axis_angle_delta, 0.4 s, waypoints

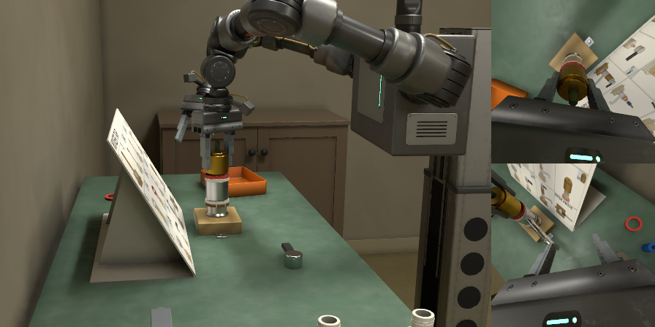R 572 -87 995, 32 53 -79, 85 -52 0, 72. L 520 110 975, 0 0 -100, 83 56 0, 50. Base. Camera 591 1472 1281, -10 -97 -22, -100 10 1

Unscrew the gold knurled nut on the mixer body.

right position: 0.0 0.0 0.1; rotation: -0.99 0.06 0.13 0.1
left position: 0.0 0.1 0.3; rotation: 0.00 0.00 1.00 39.9; gripper: 3.9
base: 0.0 0.0 0.0
